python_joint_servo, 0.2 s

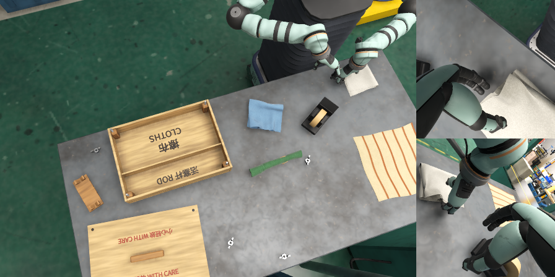R joints 22 62 -23 127 86 -78 29, 391 -215 1003, 0 1 -100, 71 70 1, 60, tips 13 3 105, 17 76 105, 4 76 105. L joints 56 2 -58 74 81 -114 17, 397 -55 890, 6 59 -81, -4 81 59, 50, tips 13 -8 105, 18 -71 105, 3 -71 105. Torso joints 337. Base. Camera 849 -855 2091, -29 10 -95, 31 95 1
right.servo_j([0.377, 1.078, -0.402, 2.221, 1.492, -1.365, 0.503])
right.gripper.move(0.060)
right.move_thumb(0.013, 0.003, 0.105)
right.move_index(0.017, 0.076, 0.105)
right.move_middle(0.004, 0.076, 0.105)
left.servo_j([0.974, 0.036, -1.016, 1.283, 1.408, -1.990, 0.300])
left.gripper.move(0.050)
left.move_thumb(0.013, -0.008, 0.105)
left.move_index(0.018, -0.071, 0.105)
left.move_middle(0.003, -0.071, 0.105)
torso.move(0.337)
base.move(0.000, 0.000, 0.000)

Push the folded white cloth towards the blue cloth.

right.servo_j([0.382, 1.076, -0.407, 2.214, 1.515, -1.360, 0.462])
right.gripper.move(0.053)
right.move_thumb(0.013, 0.011, 0.105)
right.move_index(0.017, 0.070, 0.105)
right.move_middle(0.004, 0.073, 0.105)
left.servo_j([0.968, 0.081, -0.980, 1.375, 1.447, -2.000, 0.318])
left.gripper.move(0.060)
left.move_thumb(0.013, -0.003, 0.105)
left.move_index(0.018, -0.076, 0.105)
left.move_middle(0.003, -0.076, 0.105)
